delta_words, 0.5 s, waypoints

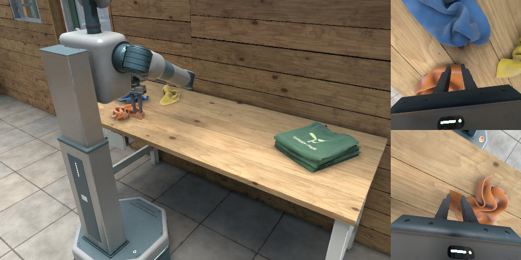R -384 791 1761, 0 100 0, -95 0 33, 32. L -431 786 1955, 0 100 0, 89 0 45, 32. Base. Camera 1648, -1 47 88, 100 3 0

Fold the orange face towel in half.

R right 10 away 5 ccw 36 open 1 L left 33 up 31 near 3 ccw 25 B500500500
